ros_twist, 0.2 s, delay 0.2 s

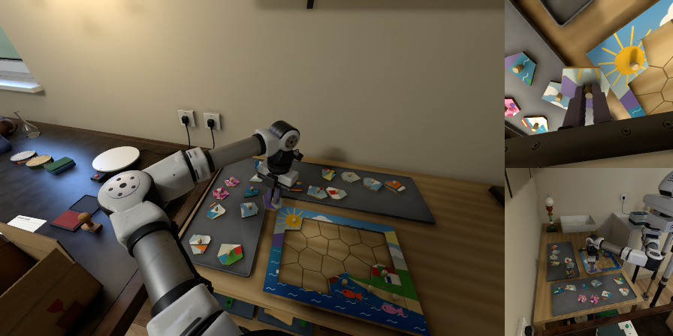R 705 27 81, -5 4 -100, -44 -90 -1, 11. Base. Camera 255 15 561, 77 14 -62, 18 -98 0

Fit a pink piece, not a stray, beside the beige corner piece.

twist: {linear: {x: -0.141, y: -0.130, z: -0.022}, angular: {x: 0.00, y: -0.01, z: 1.34}}
gripper: {position: 0.000}
cmd_vel: {linear: {x: 0.000, y: 0.000}, angular: {z: 0.00}}
